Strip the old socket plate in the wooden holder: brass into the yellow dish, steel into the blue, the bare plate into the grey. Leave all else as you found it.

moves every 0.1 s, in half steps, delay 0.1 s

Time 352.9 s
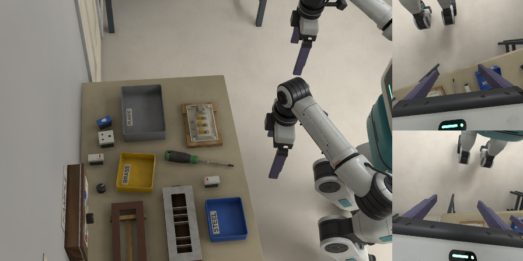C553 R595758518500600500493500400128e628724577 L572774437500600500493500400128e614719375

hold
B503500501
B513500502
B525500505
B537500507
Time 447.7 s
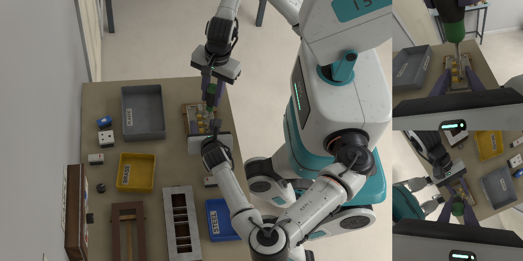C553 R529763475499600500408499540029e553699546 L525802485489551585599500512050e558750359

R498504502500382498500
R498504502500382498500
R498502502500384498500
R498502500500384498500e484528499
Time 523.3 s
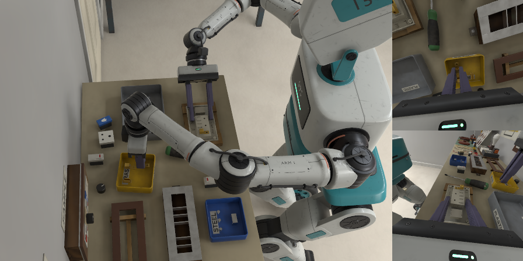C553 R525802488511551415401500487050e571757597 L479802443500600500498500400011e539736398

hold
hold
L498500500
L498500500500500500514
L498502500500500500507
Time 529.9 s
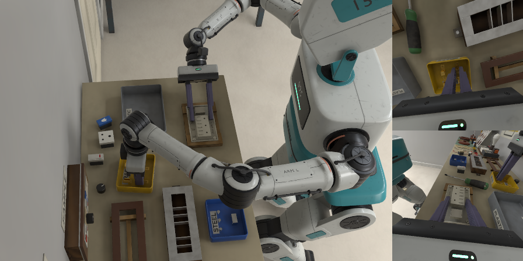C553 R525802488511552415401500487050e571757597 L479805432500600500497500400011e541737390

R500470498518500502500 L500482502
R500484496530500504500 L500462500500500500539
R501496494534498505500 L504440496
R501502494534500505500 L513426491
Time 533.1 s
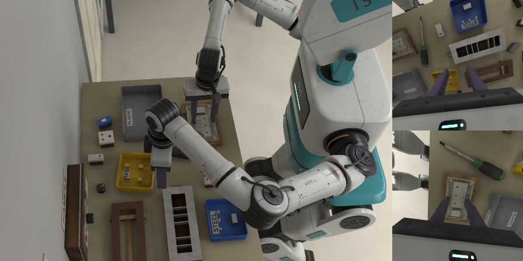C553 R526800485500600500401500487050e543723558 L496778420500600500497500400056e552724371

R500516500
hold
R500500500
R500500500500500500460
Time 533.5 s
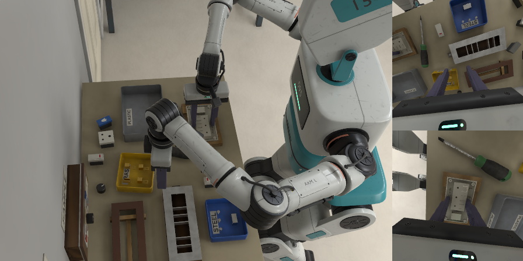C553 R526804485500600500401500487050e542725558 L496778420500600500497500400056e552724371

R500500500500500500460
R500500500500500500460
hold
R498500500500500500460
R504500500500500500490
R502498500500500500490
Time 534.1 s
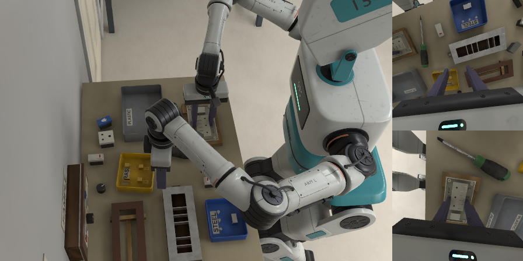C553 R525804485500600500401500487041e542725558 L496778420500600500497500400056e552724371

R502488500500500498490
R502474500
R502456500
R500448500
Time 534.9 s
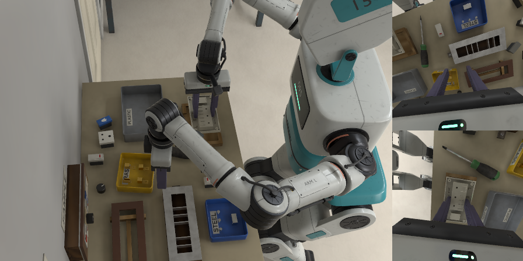C553 R526791485500600500401500487041e544720558 L496778420500600500497500400056e552724371

hold
hold
R474500504
R443498509e497502494
R419498513
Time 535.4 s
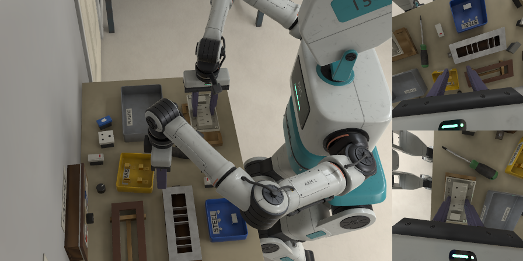C553 R524790486500600500401500487041e544720558 L496778420500600500497500400056e552724371

R402496514
R394498515
R390498517
R390498517
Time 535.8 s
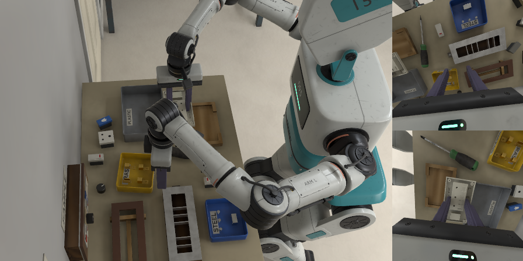C553 R503790489502600500401502487041e541723553 L496778420500600500497500400056e552724371

R396502515
R417510513
R441514507
R470510503
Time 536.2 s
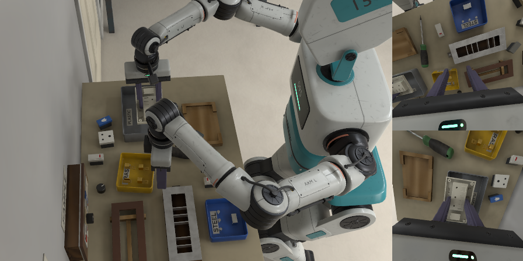C553 R481791492502600500401502487041e538727541 L496778420500600500497500400056e552724371

R490502501
hold
R500498500500500502500
hold
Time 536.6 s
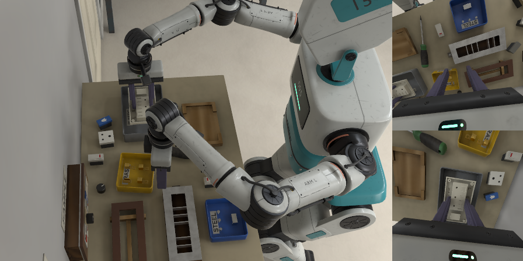C553 R478792493500600500401500487041e537729538 L496778420500600500497500400056e552724371

hold
hold
hold
R500518500
R500536500
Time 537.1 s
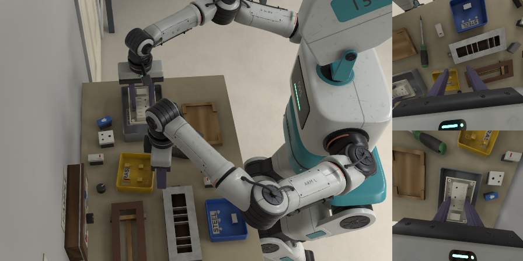C553 R478792493500600500401500487041e537729539 L496778420500600500497500400056e552724371

R500548500
R500550500
R500540500
R500528500
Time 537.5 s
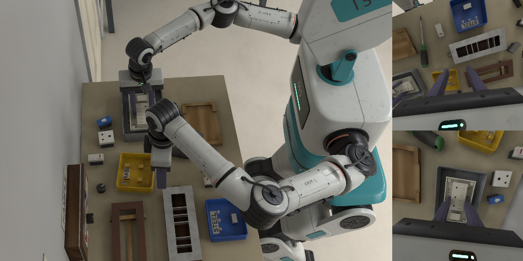C553 R478801493500600500401500487041e536733540 L496778420500600500497500400056e552724371

R500512500
R500504500
hold
hold
R500498500500500500514
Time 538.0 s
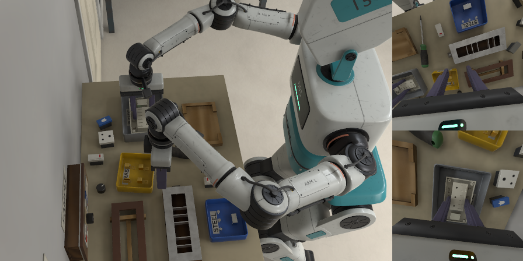C553 R478805493500600500401500487041e536735540 L496778420500600500497500400056e552724371

R500498500500500500510
hold
hold
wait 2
R500488500
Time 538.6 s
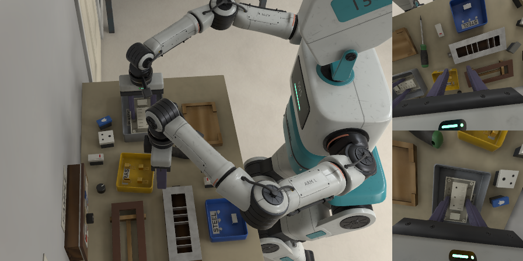C553 R477805493500600500401500487051e536735540 L496778420500600500497500400056e552724371

R500464500
R502438500
R508416503
R526410506e515446515
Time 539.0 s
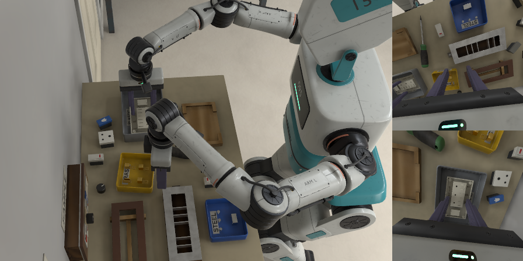C553 R478797493500600500401500487051e537731540 L496778420500600500497500400056e552724371

R549418514
R567428520
R574436522
R567446520
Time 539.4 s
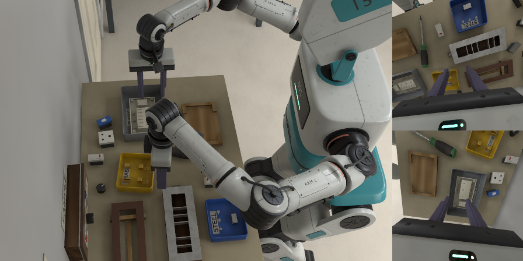C553 R487779495499600500401499487051e541720548 L496778420500600500497500400056e552724371

R553460514
R533476509
R514490505
hold
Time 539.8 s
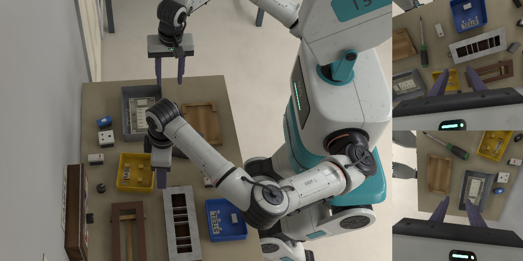C553 R499770499499600500401499487051e546715557 L496778420500600500497500400056e552724371

hold
hold
hold
hold
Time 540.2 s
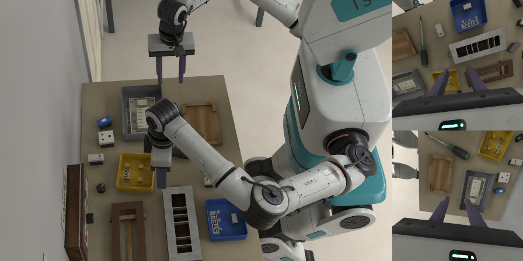C553 R499769499500600500401500487051e546715557 L496778420500600500497500400056e552724371

hold
hold
hold
hold
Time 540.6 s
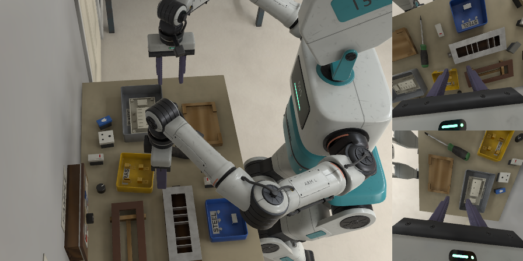C553 R499769499500600500401500487051e546715557 L496778420500600500497500400056e552724371

hold
hold
hold
hold
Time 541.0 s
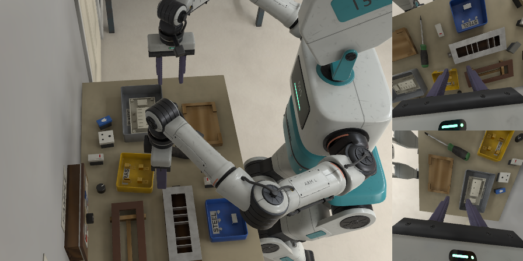C553 R499770499500600500401500487051e546715557 L496778420500600500497500400056e552724371

done
